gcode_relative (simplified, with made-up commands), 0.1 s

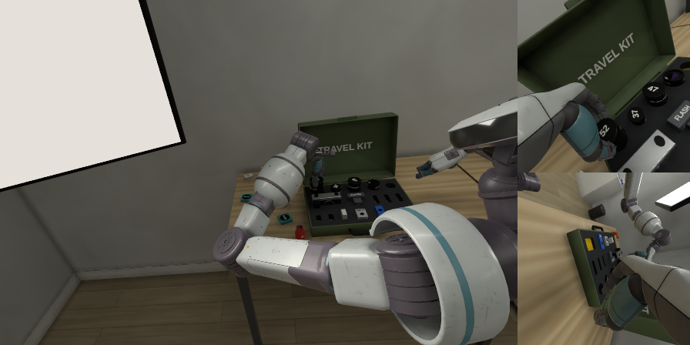R 667 -252 923, 61 10 -79, -16 99 0, 23, tips 22 28 153, 23 88 155, 9 54 92. L 785 166 928, 3 -2 -100, -90 43 -3, 51, tips 21 -17 153, 33 -88 154, 9 -89 155. Base. Camera -223 477 1601, 86 -6 -51, -15 -98 -14

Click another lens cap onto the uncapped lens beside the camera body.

T1 G91 G1 X0.0 Y0.0 Z0.0 A0.0 B0.0 C0.0 S22.4
T2 G91 G1 X1.1 Y-0.7 Z-2.0 A0.5 B0.0 C0.0 S36.0
